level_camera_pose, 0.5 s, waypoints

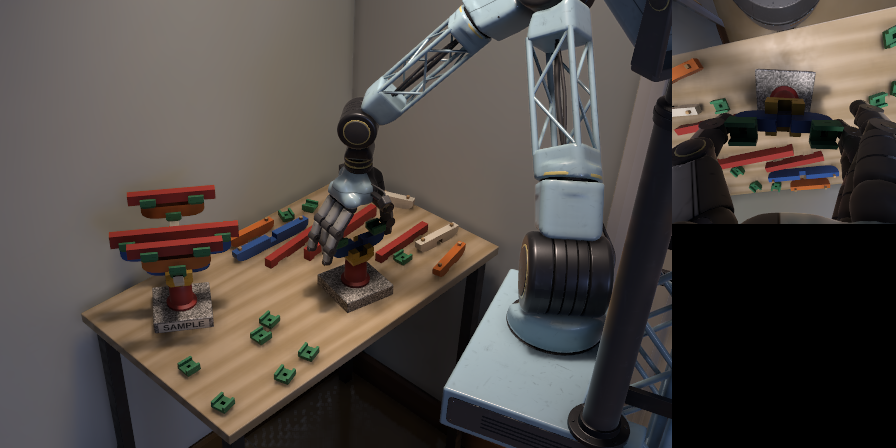R 61 1080 1553, 1 100 0, -84 1 -54, 131, tips 0 -79 176, 30 94 176, 0 76 179, -30 95 176. Camera 1226, 1 56 83, 100 -1 0
R515770638501600500416501446131t500500500i500500500m500500500r500500500

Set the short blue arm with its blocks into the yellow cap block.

R515762637501600500416501446137t500498501i500504498m500502501r500504498
